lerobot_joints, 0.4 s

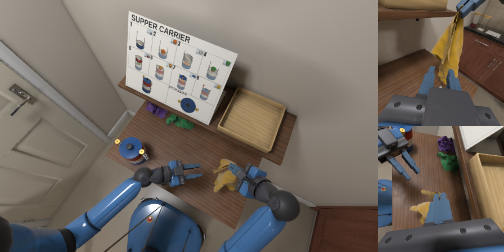R joints 10 5 125 41 -107 93, 488 -146 358, 34 57 -75, 91 0 42, 2. L joints -20 -18 110 57 -38 -62, 436 -33 255, 58 -75 -30, -79 -61 0, 28. Torso joints 841. Base. Camera 293 -51 1037, 36 17 -92, 47 -88 2
{"right_j1.pos": 9.8, "right_j2.pos": 5.3, "right_j3.pos": 125.1, "right_j4.pos": 40.5, "right_j5.pos": -107.4, "right_j6.pos": 93.2, "right_grip.pos": 2, "left_j1.pos": -19.5, "left_j2.pos": -18.3, "left_j3.pos": 110.2, "left_j4.pos": 57.4, "left_j5.pos": -37.9, "left_j6.pos": -62.2, "left_grip.pos": 30, "t1.pos": 841.3, "forward.pos": 0.0, "left.pos": 0.0, "turn_left.pos": 0.0}

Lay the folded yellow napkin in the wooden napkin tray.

{"right_j1.pos": 9.8, "right_j2.pos": 5.3, "right_j3.pos": 125.1, "right_j4.pos": 40.5, "right_j5.pos": -107.4, "right_j6.pos": 93.3, "right_grip.pos": 2, "left_j1.pos": -28.8, "left_j2.pos": -19.4, "left_j3.pos": 109.7, "left_j4.pos": 47.4, "left_j5.pos": -23.5, "left_j6.pos": -49.6, "left_grip.pos": 30, "t1.pos": 841.3, "forward.pos": 0.1, "left.pos": 0.0, "turn_left.pos": 0.0}
